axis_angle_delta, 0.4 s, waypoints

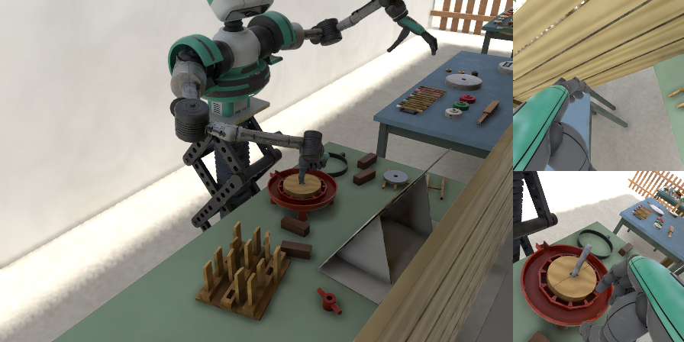R 429 -169 967, -24 6 -97, -26 96 13, 29, tips 16 17 125, 15 77 125, 6 43 74, -10 41 66, -21 39 59. L 485 457 1193, -1 0 -100, -94 -34 1, 96, tips 15 32 111, 21 -125 111, 4 -125 113, -12 -126 108, -30 -122 88. Base. Camera 1064 -1177 1695, -54 66 -52, 78 62 -3

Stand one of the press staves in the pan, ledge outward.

right position: 1.3 -5.8 -0.7; rotation: -0.02 -0.07 -1.00 26.2; thumb: 0.0 -0.1 0.0; index: 0.0 0.0 0.0; middle: 0.0 0.0 0.1; ring: 0.0 0.0 0.0; little: 0.0 0.0 0.0
left position: 0.0 0.0 0.0; thumb: 0.0 0.0 0.0; index: 0.0 0.0 0.0; middle: 0.0 0.0 -0.1; ring: 0.0 -0.1 0.0; little: 0.0 0.0 0.0
base: 0.0 0.0 0.0
